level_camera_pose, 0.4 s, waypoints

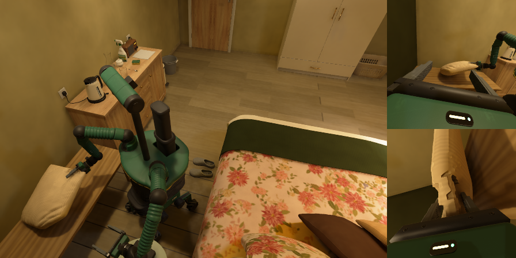R -976 1517 968, -75 32 -57, 25 95 19, 55. L -516 1304 453, -90 7 43, 43 5 90, 110. Base. Camera 2209, -1 71 70, 100 1 0
R256879492425532443525595519055 L371826363410507543543505590110 B500500500

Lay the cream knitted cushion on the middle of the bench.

R261900495423526442521597515046
